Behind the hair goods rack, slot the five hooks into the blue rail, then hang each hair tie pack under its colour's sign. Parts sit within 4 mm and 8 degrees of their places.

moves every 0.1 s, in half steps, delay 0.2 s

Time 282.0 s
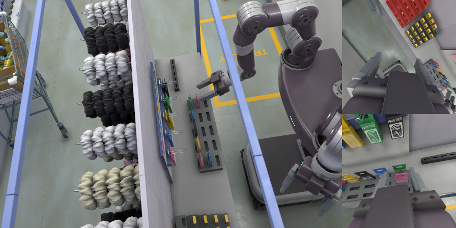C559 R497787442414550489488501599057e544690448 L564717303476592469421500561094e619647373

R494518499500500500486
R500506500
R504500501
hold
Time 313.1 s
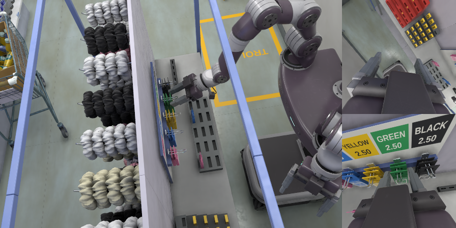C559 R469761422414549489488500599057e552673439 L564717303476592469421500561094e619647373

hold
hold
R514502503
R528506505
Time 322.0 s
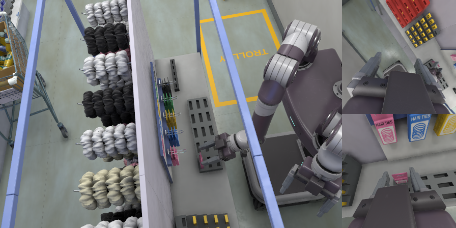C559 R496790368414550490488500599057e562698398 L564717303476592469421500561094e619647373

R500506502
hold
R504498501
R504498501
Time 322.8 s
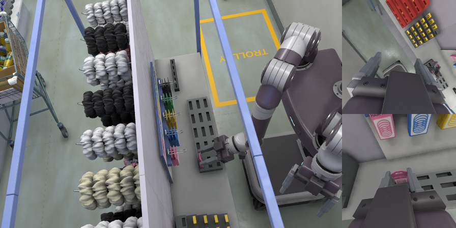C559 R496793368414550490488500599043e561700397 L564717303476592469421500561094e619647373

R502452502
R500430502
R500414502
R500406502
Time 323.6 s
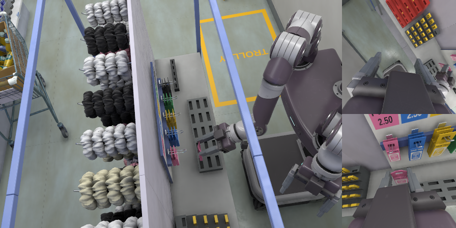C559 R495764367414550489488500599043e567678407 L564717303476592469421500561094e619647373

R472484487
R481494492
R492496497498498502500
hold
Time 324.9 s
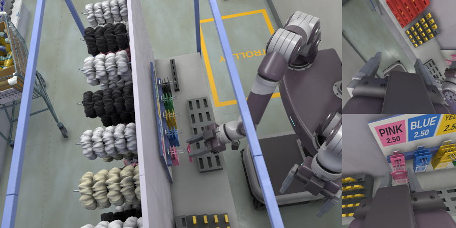C559 R485759364414549489487500599043e562679407 L564717303476592469421500561094e619647373

R474504499
R474502499
R480500498500500500500
R490500500500500500514
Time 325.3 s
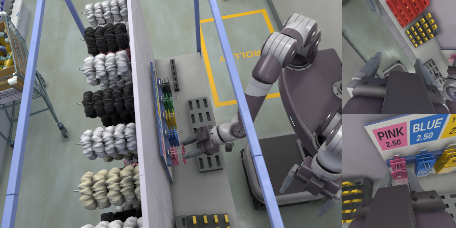C559 R479761363414550489487500599043e559682406 L564717303476592469421500561094e619647373

R496498501
hold
hold
hold
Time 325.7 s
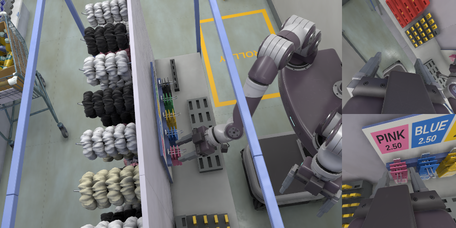C559 R476761362414550489487500599057e558683406 L564717303476592469421500561094e619647373

hold
hold
R517500505
R537504509
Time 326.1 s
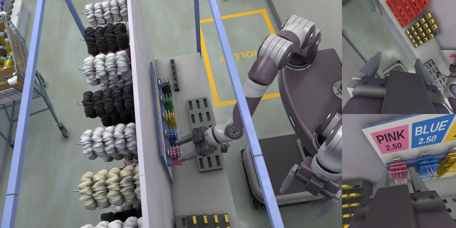C559 R476761362414550489487500599057e558683406 L564717303476592469421500561094e619647373

R567506512
R591508513
R595502514
R585498514500502500522
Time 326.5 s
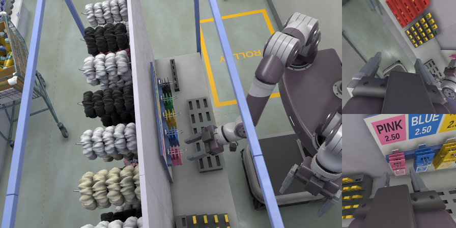C559 R490763364414549488487500599057e565680406 L564717303477592469421500561094e619647373

R561498511
R537498509
R517498505
hold
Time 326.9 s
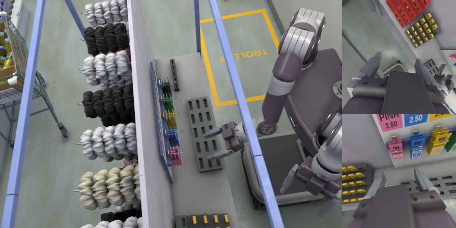C559 R504762366414549489487500599079e572676406 L564717303476592469421500561094e619647373

hold
hold
hold
hold
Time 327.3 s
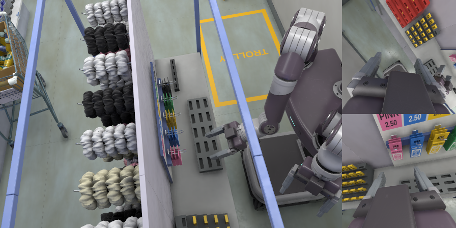C559 R504762366414549489488500599079e573676406 L564717303476592469421500561094e619647373

hold
hold
hold
hold
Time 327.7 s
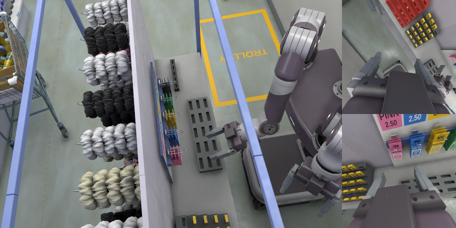C559 R504762366414549489488500599079e573676406 L564717303476592469421500561094e619647373

done
